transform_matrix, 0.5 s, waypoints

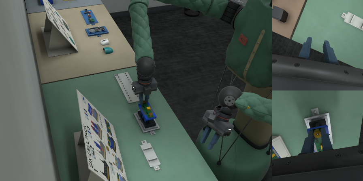R 761 -19 880, 0 0 -100, -99 14 0, 18. L 702 387 960, 41 10 -91, 8 -99 -7, 30. Base. Camera 1331 958 1886, -36 -68 -64, -89 46 2
right matrix: -0.136 -0.991 0.002 0.761 -0.991 0.136 0.000 -0.019 0.000 -0.002 -1.000 0.880; gripper: 0.018
left matrix: 0.908 0.085 0.410 0.702 0.049 -0.994 0.097 0.387 0.416 -0.068 -0.907 0.960; gripper: 0.030
base: 0.000 0.000 0.000

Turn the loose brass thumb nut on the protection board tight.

right matrix: -0.136 -0.991 0.001 0.762 -0.991 0.136 -0.001 -0.020 0.001 -0.002 -1.000 0.879; gripper: 0.030
left matrix: 0.908 0.085 0.410 0.702 0.049 -0.994 0.097 0.386 0.416 -0.068 -0.907 0.960
